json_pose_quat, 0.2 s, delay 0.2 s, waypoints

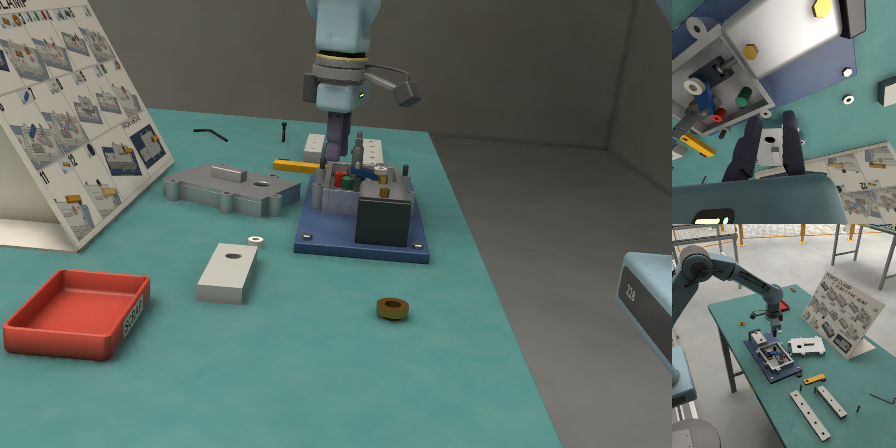R 593 -43 103, 0 0 -100, 24 97 0, 25. Base. Camera 571 902 317, 1 -95 -31, -100 -4 8
{"arm": {"position": [0.593, -0.043, 0.103], "rotation": [0.000, 0.123, 0.992, 0.000], "gripper": 0.025}, "base": [0.000, 0.000, 0.000]}

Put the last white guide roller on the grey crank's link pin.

{"arm": {"position": [0.656, 0.031, 0.080], "rotation": [0.000, 0.144, 0.990, 0.000]}}
